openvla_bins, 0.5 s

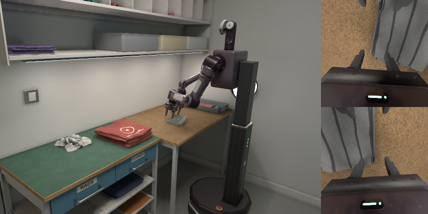R 136 55 2226, -27 90 33, -81 -40 43, 54. L 77 80 2133, -20 87 45, 83 39 -40, 54. Base. Camera 1517, 3 -96 -28

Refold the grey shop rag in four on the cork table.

131 125 126 128 128 128 125 130 125 125 128 128 128 124 128 128 128
